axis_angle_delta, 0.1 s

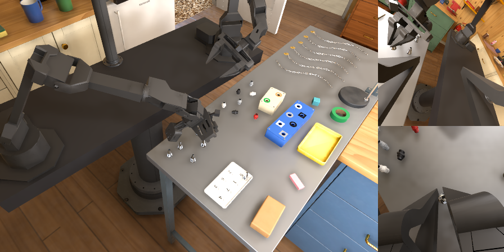R 416 31 902, 20 55 -81, 93 -35 -1, 8. L 295 136 1027, -9 -90 -42, -94 -6 33, 66. Camera 773 -408 1582, -48 43 -77, 65 76 2

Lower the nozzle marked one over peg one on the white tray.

right position: 2.0 -0.7 2.4; rotation: 0.14 0.02 -0.99 2.2; gripper: 0.6
left position: 0.0 0.0 0.0; rotation: 0.18 0.98 0.08 0.1
